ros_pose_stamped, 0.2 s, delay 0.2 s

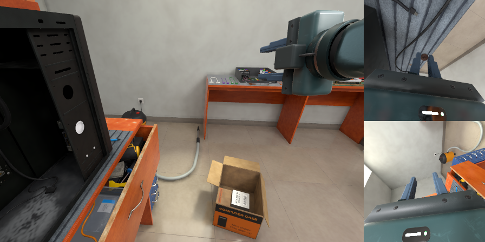R 483 -174 1299, 95 19 -25, -25 -4 -97, 41. L 298 610 1021, 40 8 -91, -7 100 5, 18. Base. Head 0 29. Camera 120 0 1360, 88 0 -48, 0 -100 0
right_pose: {position: {x: 0.4830, y: -0.1738, z: 1.2990}, orientation: {x: -0.610, y: 0.503, z: -0.386, w: 0.475}}
right_gripper: {position: 0.0415}
left_pose: {position: {x: 0.2981, y: 0.6104, z: 1.0205}, orientation: {x: -0.030, y: 0.978, z: 0.033, w: 0.206}}
left_gripper: {position: 0.0185}
base: {forward: 0.0000, left: 0.0000, turn_left: 0.000}
head: {pan: 0.001, tilt: 0.498}

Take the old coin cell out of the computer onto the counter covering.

right_pose: {position: {x: 0.4831, y: -0.1738, z: 1.2990}, orientation: {x: -0.610, y: 0.503, z: -0.386, w: 0.475}}
left_pose: {position: {x: 0.3128, y: 0.6140, z: 0.9996}, orientation: {x: 0.091, y: 0.992, z: 0.016, w: 0.082}}
left_gripper: {position: 0.0156}
